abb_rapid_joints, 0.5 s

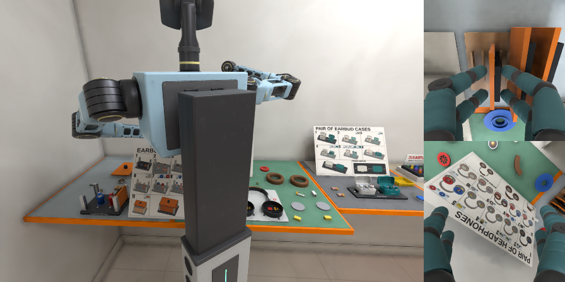R joints 109 94 -90 129 -79 105 127, 332 -361 380, 0 0 -100, 0 100 0, 112, tips 19 -66 131, 19 66 131, -19 66 131, -19 -66 131. L joints 65 19 -99 89 -114 73 40, 411 24 76, 0 0 -100, 82 -58 0, 17, tips 19 16 131, 19 -17 131, -19 -16 131, -19 16 131. Torso joints 846. Base. Camera -513 275 590, 79 -50 -35, -53 -85 0
T_ROB_R: MoveAbsJ [108.8,94.0,-89.9,129.2,-78.9,105.3,126.7], vmax, fine, tool0;
T_ROB_R: g_MoveTo 111.7;
T_ROB_R: Set_thumb [18.6,-65.9,131.1];
T_ROB_R: Set_index [18.6,65.7,131.2];
T_ROB_R: Set_middle [-18.6,65.7,131.2];
T_ROB_R: Set_ring [-18.6,-65.7,131.2];
T_ROB_L: MoveAbsJ [65.2,18.9,-99.3,88.9,-114.2,73.0,40.4], vmax, fine, tool0;
T_ROB_L: g_MoveTo 16.7;
T_ROB_L: Set_thumb [18.6,16.0,131.4];
T_ROB_L: Set_index [18.6,-16.9,130.8];
T_ROB_L: Set_middle [-18.6,-16.3,130.9];
T_ROB_L: Set_ring [-18.6,16.5,131.4];
Set_torso [846.3];
Set_base [0.0,0.0,0.0];

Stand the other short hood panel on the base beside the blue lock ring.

T_ROB_L: MoveAbsJ [65.2,18.7,-99.2,88.5,-114.1,73.0,40.2], vmax, fine, tool0;
T_ROB_L: g_MoveTo 0.0;
T_ROB_L: Set_thumb [18.6,0.9,125.8];
T_ROB_L: Set_index [18.6,2.7,122.8];
T_ROB_L: Set_middle [-18.6,3.6,123.0];
T_ROB_L: Set_ring [-18.6,-4.8,122.4];
Set_base [0.0,0.2,0.0];
